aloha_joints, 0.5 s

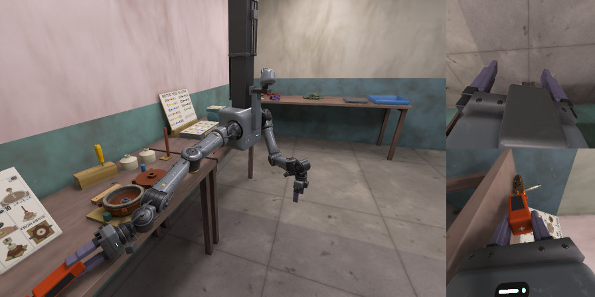R joints 17 87 -36 23 -10 -29 -159, 151 -1127 857, -14 -98 -15, 3 -16 99, 43. L joints 26 -13 -43 85 22 -114 24, 458 -74 603, 0 0 -100, 0 -100 0, 94. Torso joints 142. Base. Camera 743 -1200 1374, -56 74 -38, 80 60 -3
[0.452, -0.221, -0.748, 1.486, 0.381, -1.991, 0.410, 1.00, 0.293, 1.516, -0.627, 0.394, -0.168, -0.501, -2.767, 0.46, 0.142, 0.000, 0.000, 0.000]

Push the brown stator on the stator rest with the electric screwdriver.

[0.453, -0.225, -0.748, 1.481, 0.382, -1.989, 0.411, 1.00, 0.241, 1.503, -0.666, 0.390, -0.052, -0.537, -2.718, 0.36, 0.142, 0.000, 0.000, 0.000]
